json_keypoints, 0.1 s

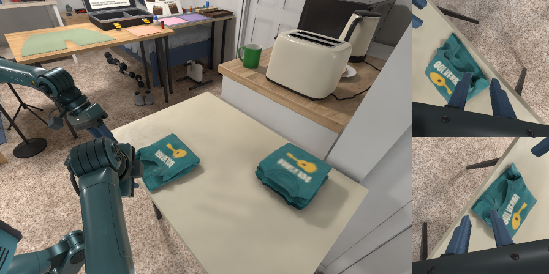R 437 -88 110, 31 37 -88, 49 73 48, 32. L 441 82 106, 24 -42 -88, -38 79 -48, 32. Base. Camera 350 -451 553, 50 55 -67, 75 -66 3
{"right": {"points": [399.6, -131.5, 214.8, 424.3, -106.6, 97.1, 450.1, -68.7, 122.1]}, "left": {"points": [411.7, 131.5, 211.1, 431.1, 102.2, 93.4, 451.0, 60.9, 118.6]}, "base": [0.0, 0.0, 0.000]}

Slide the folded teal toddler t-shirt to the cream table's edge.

{"right": {"points": [399.7, -134.3, 203.3, 428.5, -100.6, 88.7, 458.8, -69.3, 117.4]}, "left": {"points": [410.7, 135.1, 198.0, 433.9, 96.2, 83.8, 458.6, 60.5, 113.0]}, "base": [0.1, 0.0, 0.000]}
